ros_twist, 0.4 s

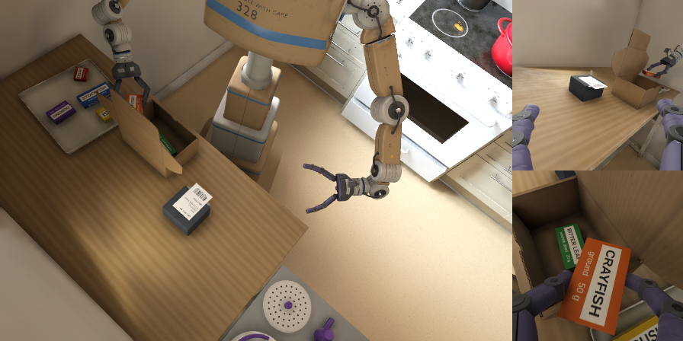R 351 -349 142, 54 41 -74, 61 -79 0, 53, tips 0 -34 146, 0 36 147. L 440 315 185, 38 -92 -7, -88 -39 28, 126, tips 0 75 146, 0 -74 147. Base. Camera 1005 125 1286, -45 1 -89, -31 94 16

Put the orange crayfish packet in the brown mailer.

right_twist: {linear: {x: 0.102, y: 0.217, z: 0.000}, angular: {x: 0.00, y: 0.00, z: 0.55}}
right_gripper: {position: 0.038}
right_thumb: {thumb_x: 0.000, thumb_y: 0.000, thumb_z: 0.000}
right_index: {index_x: 0.000, index_y: 0.000, index_z: 0.000}
left_twist: {linear: {x: 0.000, y: 0.001, z: 0.000}, angular: {x: 0.00, y: 0.00, z: 0.00}}
left_gripper: {position: 0.126}
left_thumb: {thumb_x: 0.000, thumb_y: 0.000, thumb_z: 0.000}
left_index: {index_x: 0.000, index_y: 0.000, index_z: 0.000}
cmd_vel: {linear: {x: 0.000, y: 0.000}, angular: {z: 0.000}}
